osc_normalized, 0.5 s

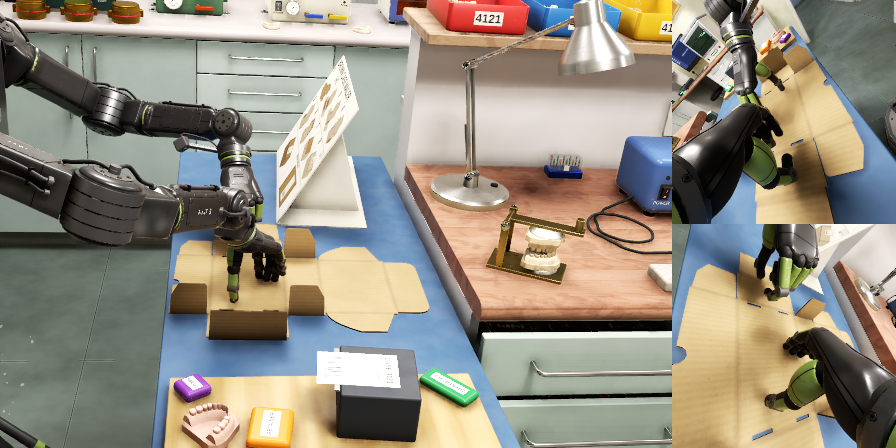R 523 -32 17, 0 0 -100, 55 83 0, 78, tips 15 3 125, 21 97 125, 4 95 124, -13 98 122, -28 98 105. L 499 115 35, 2 -12 -99, -13 98 -12, 17, tips 17 -24 106, 17 -70 108, 6 -43 74, -10 -40 66, -22 -39 60. Base. Camera 457 -1359 778, 15 89 -43, 99 -13 8

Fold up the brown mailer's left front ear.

[-0.003, 0.001, 0.002, 0.000, 0.000, 0.000, -0.76, 0.000, 0.000, 0.000, 0.000, 0.000, 0.000, 0.000, 0.000, 0.000, 0.000, 0.000, 0.000, 0.000, 0.000, 0.000, -0.330, 0.223, -0.109, 0.002, -0.002, -0.120, 0.64, 0.000, 0.000, 0.000, 0.000, 0.000, 0.000, 0.000, 0.000, 0.000, 0.000, 0.000, 0.000, 0.000, 0.000, 0.000, 0.000, 0.000, 0.000]
